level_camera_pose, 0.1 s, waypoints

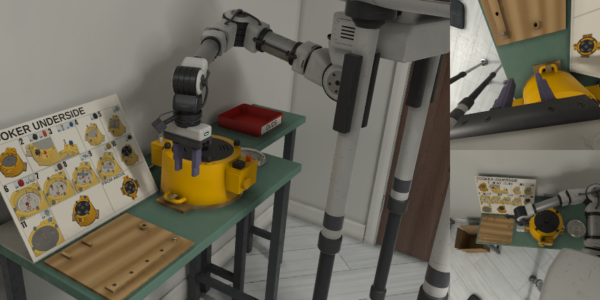R -73 533 1081, 0 100 -1, -83 0 55, 42. Base. Camera 1447, 2 41 91, 100 -4 0
R482633520500600499417500555042 B500500500

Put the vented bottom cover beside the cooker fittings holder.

R484630536500600499416501555042
